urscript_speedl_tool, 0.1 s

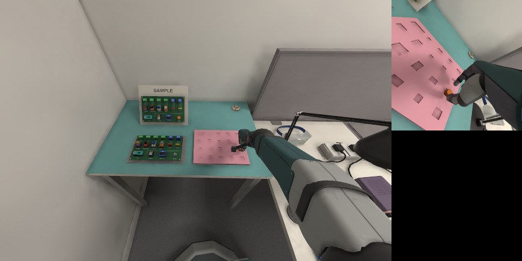R 227 563 383, 11 99 1, 2 -2 100, 14, tips 15 26 125, 15 68 125, 7 43 74. Base. Head 83 49. Camera 605, 0 76 65, 100 0 0

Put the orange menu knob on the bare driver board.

speedl(in_tool([0.007, -0.010, 0.063, 0.00, 0.00, 0.00]), a=5)
rq_move(216)
set_thumb([0.000, 0.000, 0.000])
set_index([0.000, 0.000, 0.000])
set_middle([0.000, 0.000, 0.000])
set_base([0.000, 0.000, 0.00])
set_head([0.00, 0.00])
